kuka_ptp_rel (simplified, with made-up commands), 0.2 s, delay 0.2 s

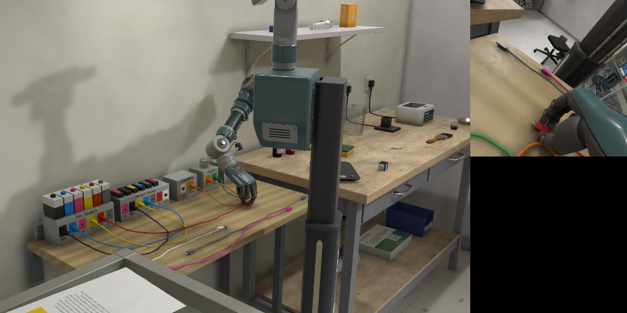R joints 74 57 -123 122 -82 65 78, 202 -182 16, -7 -8 -99, -94 34 4, 8, tips 15 33 125, 24 57 125, 7 56 126, -10 40 66, -22 39 60. Torso joints 800. Base. Camera -288 1610 746, 28 -92 -29, -96 -29 2

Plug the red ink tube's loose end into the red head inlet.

PTP_REL {A1 1.09, A2 0.62, A3 0.46, A4 1.42, A5 0.52, A6 0.99, A7 0.81}
GRIP(0.0)
SET_thumb({thumb_x 0.9, thumb_y 2.1, thumb_z -1.5})
SET_index({index_x -0.1, index_y -1.8, index_z -0.8})
SET_middle({middle_x -0.2, middle_y -2.1, middle_z -0.7})
SET_ring({ring_x 0.0, ring_y 0.6, ring_z -1.7})
SET_little({little_x 0.2, little_y 0.3, little_z -1.5})
